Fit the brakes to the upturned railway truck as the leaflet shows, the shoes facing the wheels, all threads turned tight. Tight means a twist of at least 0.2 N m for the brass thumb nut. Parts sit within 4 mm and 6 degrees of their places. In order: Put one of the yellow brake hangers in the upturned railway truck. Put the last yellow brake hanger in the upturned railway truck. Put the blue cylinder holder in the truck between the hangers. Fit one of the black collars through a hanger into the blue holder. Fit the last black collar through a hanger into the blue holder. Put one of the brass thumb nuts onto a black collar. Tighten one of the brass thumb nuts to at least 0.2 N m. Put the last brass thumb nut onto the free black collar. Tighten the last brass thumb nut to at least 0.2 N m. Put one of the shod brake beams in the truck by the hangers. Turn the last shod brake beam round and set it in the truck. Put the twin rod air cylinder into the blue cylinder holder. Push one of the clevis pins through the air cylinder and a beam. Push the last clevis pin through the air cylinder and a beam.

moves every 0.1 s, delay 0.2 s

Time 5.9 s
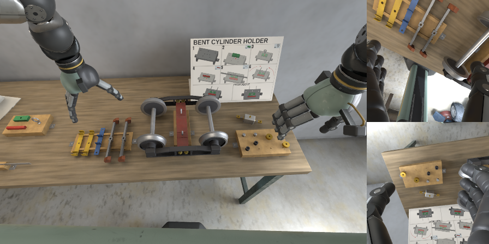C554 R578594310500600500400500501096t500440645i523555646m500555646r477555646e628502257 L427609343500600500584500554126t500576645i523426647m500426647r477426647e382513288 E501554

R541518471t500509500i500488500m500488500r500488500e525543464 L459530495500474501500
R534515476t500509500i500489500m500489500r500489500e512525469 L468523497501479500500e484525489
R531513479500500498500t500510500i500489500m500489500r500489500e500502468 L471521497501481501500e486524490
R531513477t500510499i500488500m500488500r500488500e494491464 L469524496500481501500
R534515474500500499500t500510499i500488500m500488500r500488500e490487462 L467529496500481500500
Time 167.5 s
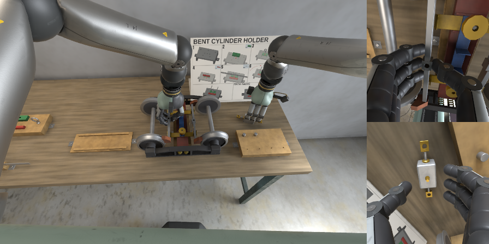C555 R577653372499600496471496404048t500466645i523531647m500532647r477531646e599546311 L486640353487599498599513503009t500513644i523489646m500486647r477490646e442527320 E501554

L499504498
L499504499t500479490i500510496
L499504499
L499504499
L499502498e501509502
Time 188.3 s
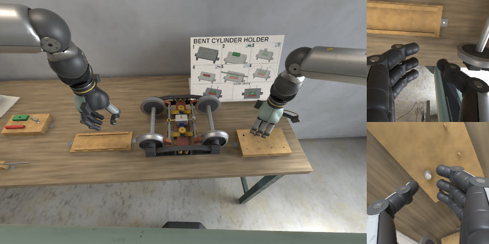C555 R578651349498600495455495411026t500477645i523521647m500521647r477521646e618543298 L435620336500600499600500503027t500523645i523478647m500478646r477479646e382519292 E501554

hold
hold
hold
hold
R499499499
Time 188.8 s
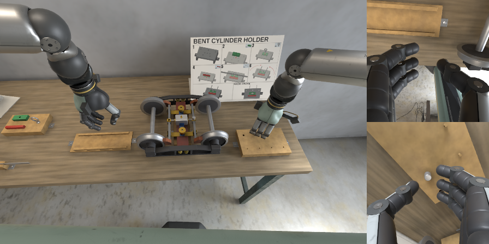C555 R578651349498600496455495411026t500477645i523521647m500521647r477521646e618544298 L435620336500600499600500503027t500523645i523478647m500478646r477479646e382519292 E501554

hold
hold
hold
R500507499
R500514499t500502500i500498500m500498500r500499500
R500516499t500505500i500495500m500495500r500496500
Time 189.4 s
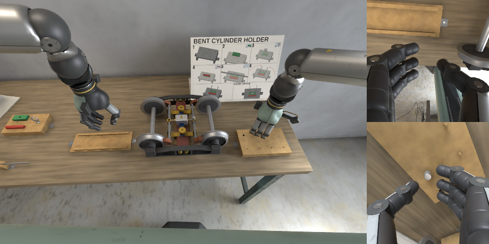C555 R578651349498600496455495411026t500477645i523521647m500521647r477521646e618544298 L435620336500600499600500503027t500523645i523478647m500478646r477479646e382519292 E501554

R500513499t500505500i500495500m500495500
R500507499t500505500i500495500m500495500r500496500
Rt500505500i500495500m500495500r500496500
R500500498t500505500i500495500m500495500r500496500
Rt500505500i500495500m500494500r500496500
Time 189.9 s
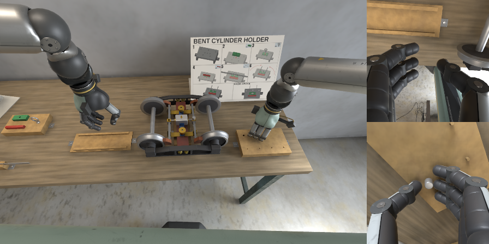C555 R578658349498600496455495411015t500482645i523515647m500515647r477517646e617547300 L435620336500600499600500503027t500523645i523478647m500478646r477479646e382519292 E501554

Rt500505500i500495500m500499500r500495500
Rt500500499i500495500r500495500
R500501499i500494500r500495500
Rt500499500r500495500
Rr500495500
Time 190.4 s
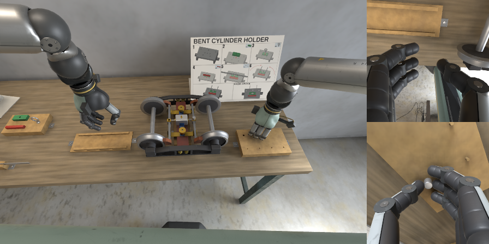C555 R578658349498600496455496411011t500486645i523508647m500514648r477510646e617547300 L435620336500600499600500503027t500523645i523478647m500478646r477479646e382519292 E501554

Rt500501500i500499499m500497499r500500499
Rt500506498i500498498m500495498r500499499
Rt500510496i500496498m500493497r500498498
hold
Ri500497499m500492497r500497499
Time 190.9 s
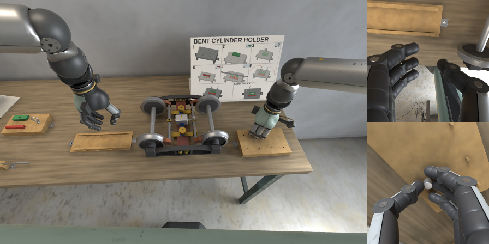C554 R578658349498600496455496411009t500486644i523504646m500513647r477506646e617548300 L435620336500600499600500503027t500523645i523478647m500478646r477479646e382519292 E501554

Rm500491497
hold
Rm500490497
Ri500499500
hold
R500495499
R500486499
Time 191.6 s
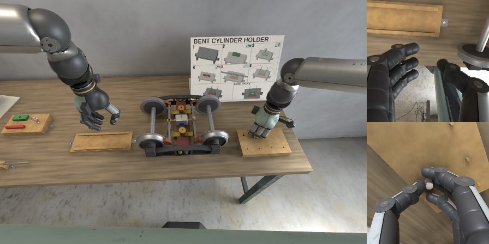C555 R578658349498600496455495411008t500488644i523500644m500514647r477503644e617548300 L435620336500600499600500503027t500523645i523478647m500478646r477479646e382519292 E501554

R499473499
R498460499
R493452499e498475498
R485446500499501500500
R471449501499502500500
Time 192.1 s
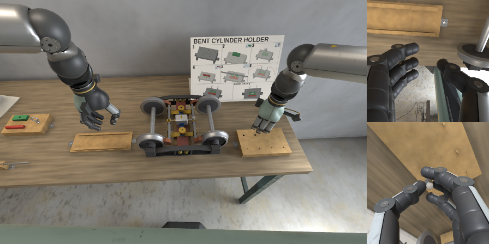C555 R577645349497600496455496411008t500489644i523500644m500514647r477503644e618543297 L435620336500600499600500503027t500523645i523478647m500478646r477479646e382519292 E501554

R457460502498502500500e475474515
R447473502498503501500e464477522
R442485503498503501500e460488525
R440494503498503501500e458498526
R438498503498503501500
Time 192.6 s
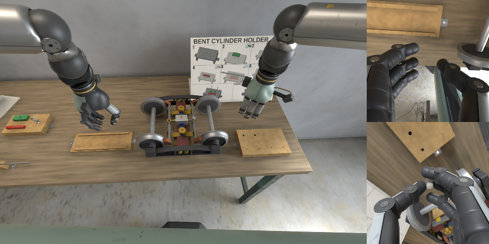C554 R557624350497600495451494413008t500489644i523500644m500514647r477503644e609529302 L435620336500600499600500503027t500523645i523478647m500478646r477479646e382519292 E501554

R439499503498503501500
R439499503499503502500
R439499503499504502500e449499516
R440499503499503501500e445495512
R440499503499503501500e444501510
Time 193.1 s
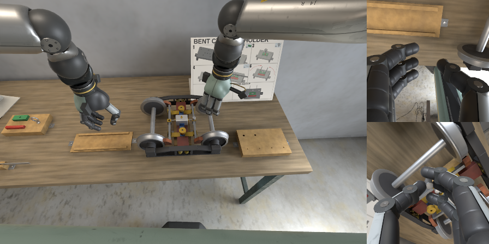C555 R523624352494599491446490417008t500489644i523500644m500514647r477503644e586529314 L435620335500600499600500503027t500523645i523478647m500478646r477479646e382519292 E501554

R439499503499503502500e444508508
R446504503499503502500m500489496e447511505
R457512502
R473517501500502501500
R489518500
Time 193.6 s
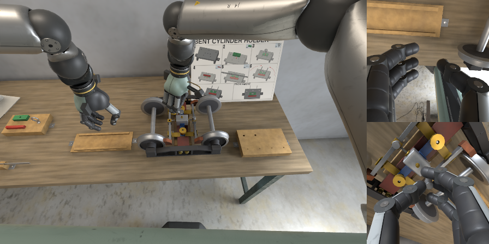C555 R492625355492599489441486420008t500489644i523500644m500514647r477503644e557530319 L435621336500600499600500503027t500523645i523478647m500478646r477479646e383519292 E501554

R499514499
hold
R502500499
hold
hold
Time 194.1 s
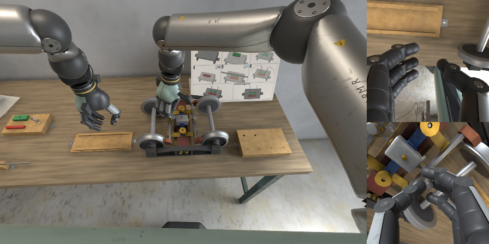C555 R486632355492599489440486421008t500489644i523500644m500514647r477503644e549536319 L435620335500600499600500503027t500523645i523478647m500478646r477479646e383519292 E501554

hold
hold
R504499498
hold
hold
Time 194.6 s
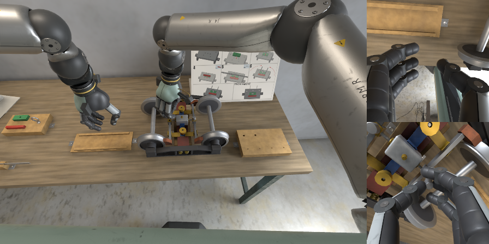C555 R487632355492599489440486421008t500489644i523500644m500514647r477503644e550536319 L435621336500600499600500503027t500523645i523478647m500478646r477479646e383519292 E501554

hold
hold
R500501498
R499504497499500500500
R500505497498500500500
R501505498
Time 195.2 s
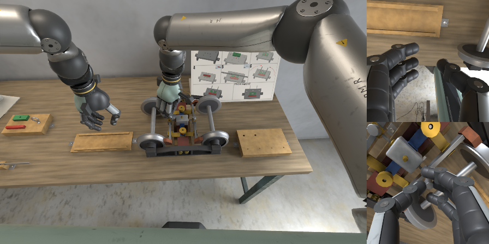C555 R487632355492599489440486421008t500489644i523500644m500514647r477503644e550536319 L435621336500600499600500503027t500523645i523478647m500478646r477479646e383519292 E501554

R501505499
R501505499t500506498m500488495
R501504498
R501504498
R501505499
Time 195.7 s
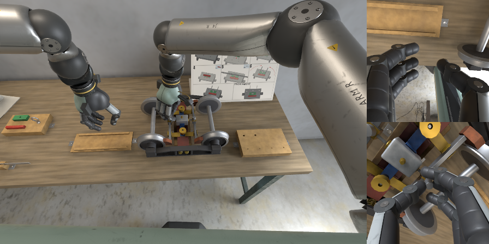C555 R487636354492599487440485421008t500489644i523500644m500514647r477503644e549539320 L435621335500600499600500503027t500523645i523478647m500478646r477479646e383519292 E501554

R501505499
R501505499
R501504498t500503499i500501501m500490497r500501501
R501503498i500501500
Ri500501500
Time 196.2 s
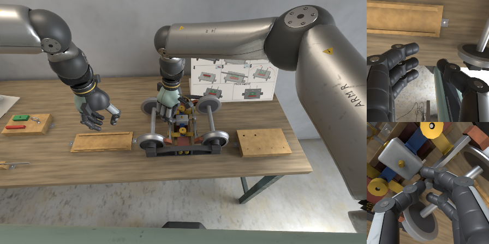C555 R487639354492599487440485421008t500488644i523500644m500514647r477503644e548540320 L435620335500600499600500503027t500523645i523478647m500478646r477479646e383519292 E501554

R501499499t500505499m500490496
Rt500505498i500499500m500489496r500499499
hold
Rt500506498
hold
